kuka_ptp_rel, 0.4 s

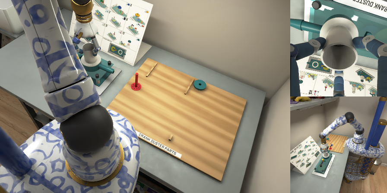R joints -64 44 -34 94 30 52 -58, 444 321 145, 0 0 -100, 24 97 -1, 48, tips 0 -31 145, 28 17 145, -27 16 145. Torso joints 593. Base. Camera -104 -200 785, 56 24 -79, 48 -87 7

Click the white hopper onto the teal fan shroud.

PTP_REL {A1 -0.23, A2 -0.87, A3 -0.29, A4 -0.04, A5 -0.60, A6 0.75, A7 0.41}
GRIP(55.0)
SET_thumb({thumb_x 0.0, thumb_y -25.8, thumb_z 8.6})
SET_index({index_x 30.3, index_y 18.0, index_z 12.6})
SET_middle({middle_x -29.2, middle_y 17.2, middle_z 13.1})
